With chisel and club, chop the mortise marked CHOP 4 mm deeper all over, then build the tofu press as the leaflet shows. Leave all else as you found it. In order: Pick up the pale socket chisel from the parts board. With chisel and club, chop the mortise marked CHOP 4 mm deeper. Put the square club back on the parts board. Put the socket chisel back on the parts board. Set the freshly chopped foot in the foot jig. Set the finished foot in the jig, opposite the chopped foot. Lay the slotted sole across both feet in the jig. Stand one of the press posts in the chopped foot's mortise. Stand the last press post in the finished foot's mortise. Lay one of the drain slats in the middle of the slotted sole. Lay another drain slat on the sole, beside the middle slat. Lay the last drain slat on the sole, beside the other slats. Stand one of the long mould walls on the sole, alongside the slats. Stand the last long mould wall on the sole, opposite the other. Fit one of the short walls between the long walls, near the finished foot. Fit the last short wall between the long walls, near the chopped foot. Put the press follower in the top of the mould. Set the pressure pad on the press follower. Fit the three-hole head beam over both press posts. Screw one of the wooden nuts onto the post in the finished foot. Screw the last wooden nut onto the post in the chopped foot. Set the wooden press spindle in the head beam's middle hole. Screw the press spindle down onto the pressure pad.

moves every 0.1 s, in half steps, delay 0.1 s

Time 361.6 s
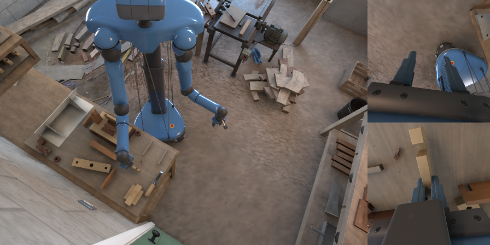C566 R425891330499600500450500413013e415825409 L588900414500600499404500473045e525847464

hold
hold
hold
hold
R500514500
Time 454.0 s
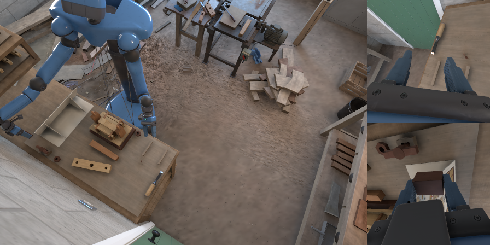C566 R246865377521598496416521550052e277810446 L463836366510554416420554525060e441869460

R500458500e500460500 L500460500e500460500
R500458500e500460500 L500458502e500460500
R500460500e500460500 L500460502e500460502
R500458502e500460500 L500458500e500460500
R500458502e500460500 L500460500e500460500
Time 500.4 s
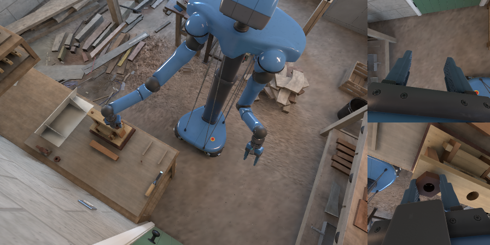C566 R404849388501600500400501501039e468787435 L625836324495584445429535561060e624831423

R494502502500604504500
R494502502500604504500
R496502502500602504500
R496502502500602504500
R496502502502604502500
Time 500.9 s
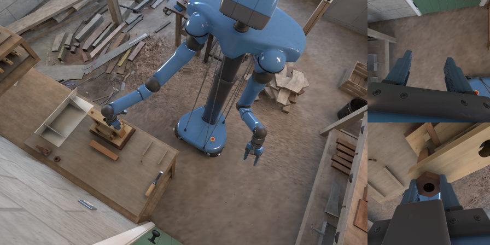C566 R404849388500600500453500588039e468788435 L625836324495584445429535561060e624831423

R496502502502604502500
R496502502500602502500
R496502504500602502500
R496502504502604504500
R496502504502604504500
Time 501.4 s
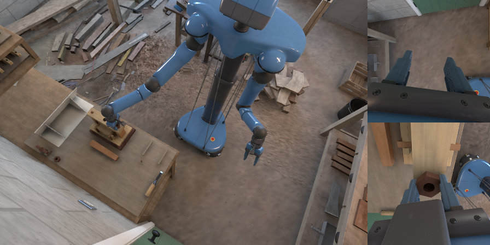C566 R404849388501600500537500593039e468788435 L625836324495584445429535561060e624831423

R498502504500604502500
R498502504500602502500
R498502502500602502500
R498502502500604502500
R498502502500602502500
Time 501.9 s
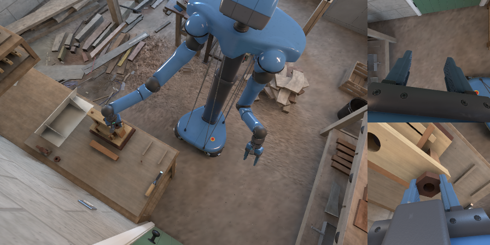C566 R404849388501600500598499521039e468788435 L625836324495584445429535561060e624831423

R498502502502602502500
R498502502502602502500
R498502502502596504500
R498502502502560504500
hold
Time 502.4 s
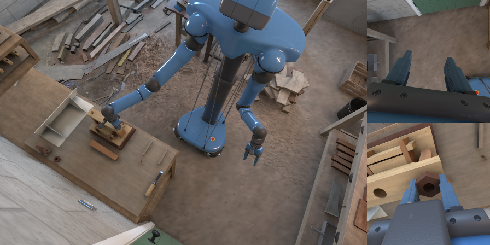C566 R404850388500600500575500434039e468788435 L625836324495584445429535561060e624831423

hold
R498502502502500502500
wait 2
R496500502500500502515
R496498502500492502500
R496498502502454502500
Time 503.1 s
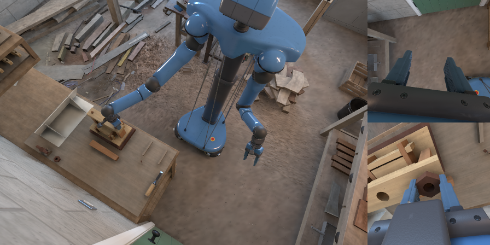C566 R404850388501600500575499433039e468788435 L625836324495584445429535561060e624831423

R498498502502416502500
R498498502500398502500
R500500500500394502500
R500500500500394502500
R502500500502394500500
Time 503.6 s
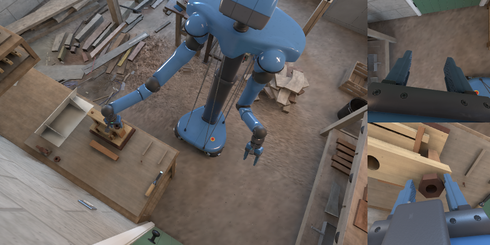C566 R403850389499600500600501510054e468788435 L624836324495584445429535561060e624831423

R500498500502394500500
R500498498500394500500
R500500500500394498500
R500500500500394498500
R500498500500394500500
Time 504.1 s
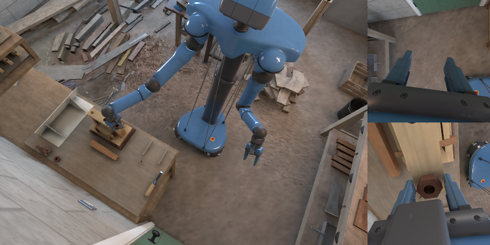C566 R403849388500600500535500594054e468788435 L625836324495584445429535561060e624831423

R502500502502394500500
R502500500502394500500
R500498500500394500500
R500498500500394500500
R500500502500394500500
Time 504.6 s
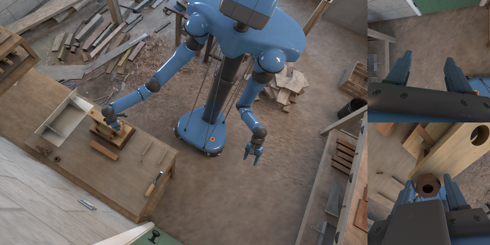C566 R403849388499600500448499586054e469788435 L625836324495584445429535561060e624831423

R500500500502394498500
R500500500502394498500
R500498500500394500500
R500500502500394500500
R500500500500394500500
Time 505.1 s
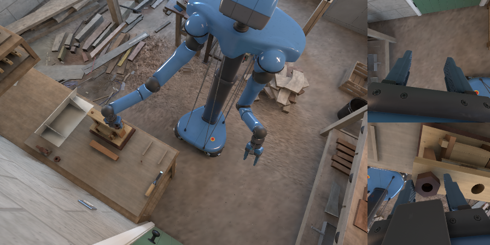C566 R403849389500600500400500502054e468788435 L625836324495584445429535561060e624831423

R500498500500394500500
R502500500500394500500
R500500500500394500500
R500500500502394500500
R500498500502402500500
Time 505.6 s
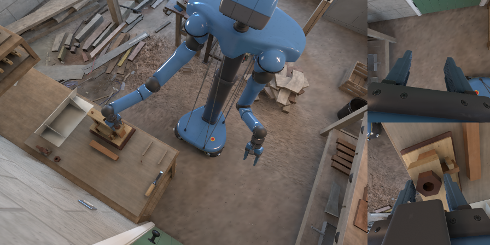C566 R403850388499600500454500411054e468788435 L625836324495584445429535561060e624831423

R502498500500440500500
R500500502500480500500
R500500502500496500500
R500498500500500500460
R500500500500500500460
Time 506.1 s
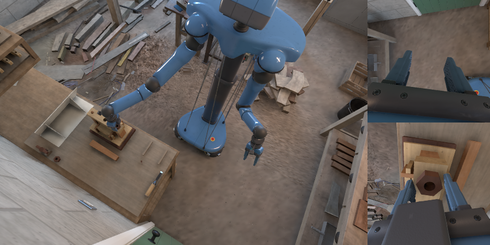C566 R403849389499600501480501402054e468788435 L625836324495584445429535561060e624831423

R500500500500500500460
R500500500500502500460
R500500500500502500490
R502498502500500500490
R502498502500506500490
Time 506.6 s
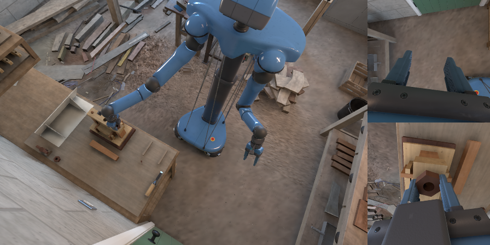C566 R403849388499600501479500402039e468788435 L625836324495584445429535561060e624831423

R500500502500544500490
R500500502500584500500
R500500500500602500500
R500500500498606500500
R500500500498608502500
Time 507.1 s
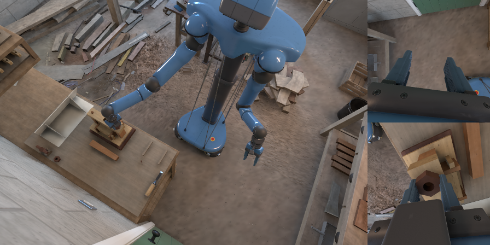C566 R403850388500600501426500433039e468788435 L625836324495584445429535561060e624831423

R498500500500606502500
R498500500500606502500
R498500500498606502500
R496500500498606504500
R496500500500606504500
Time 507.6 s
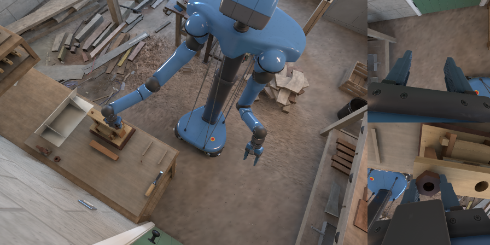C566 R404850389501600500404501527039e468788435 L625836324495584445429535561060e624831423

R496500500500606504500
R494500500500606504500
R494500500500608504500
R494500500500606502500
R496500500500606502500
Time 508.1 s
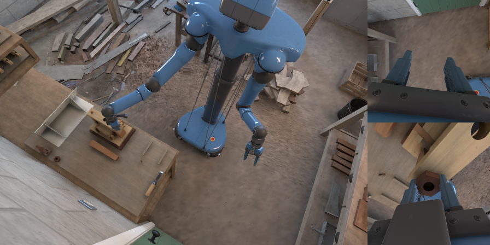C566 R404850388501600500481500598039e468788435 L625836324495584445429535561060e624831423

R496500502500606504500
R496500502502606504500
R496500502502606502500
R496500504500606502500
R496500504500608504500
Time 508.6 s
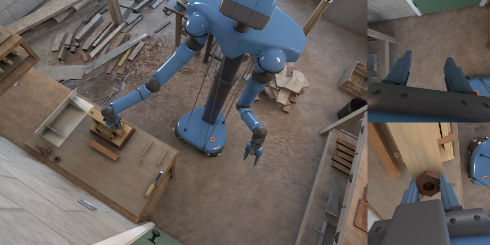C566 R404850388501600500566499576039e468788435 L625836324495584445429535561060e624831423

R496500504500608504500
R496500504500606502500
R496500502500606502500
R498500502502606502500
R498500502502606504500
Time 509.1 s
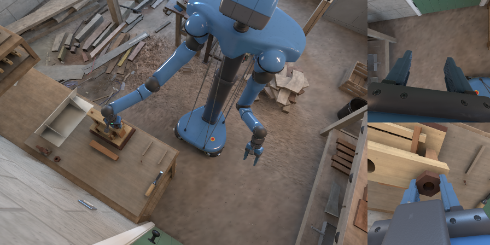C566 R404850388501600500599499484039e468788435 L625836324495584445429535561060e624831423

R498500502502600504500
R498500504502562504500
hold
R498500502502504502500
hold
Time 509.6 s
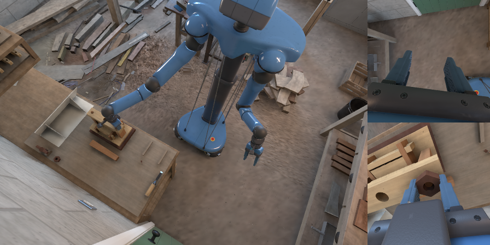C566 R404850388500600500574500433039e468788435 L625836324495584445429535561060e624831423

hold
R498500502500498502515
hold
hold
R500500502502500502500
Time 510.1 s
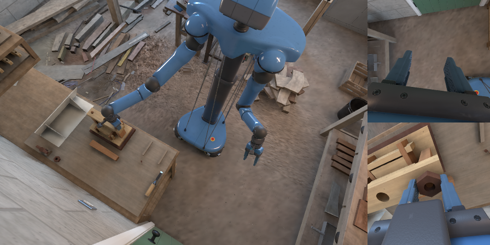C566 R403850389500600500574500433054e468788435 L625836324495584445429535561060e624831423

R500500500502492502500
R500500500500456500500
R500498500500416500500
R500498500500398500500
R502500500500394500500
